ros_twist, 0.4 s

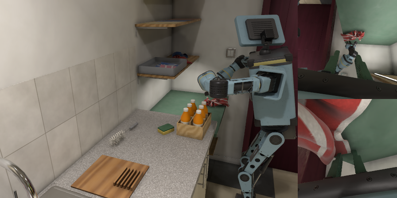R 348 -522 817, -30 -50 -81, 91 -42 -8, 26. L 368 43 1088, -6 -79 -61, 98 -16 11, 40. Base. Camera 97 1740 1659, 39 -85 -36, -91 -41 -2

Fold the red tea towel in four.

right_twist: {linear: {x: -0.011, y: 0.006, z: 0.000}, angular: {x: 0.03, y: 0.06, z: -0.05}}
right_gripper: {position: 0.012}
left_twist: {linear: {x: 0.000, y: 0.000, z: 0.000}, angular: {x: 0.00, y: 0.00, z: 0.00}}
left_gripper: {position: 0.040}
cmd_vel: {linear: {x: 0.000, y: 0.000}, angular: {z: 0.000}}
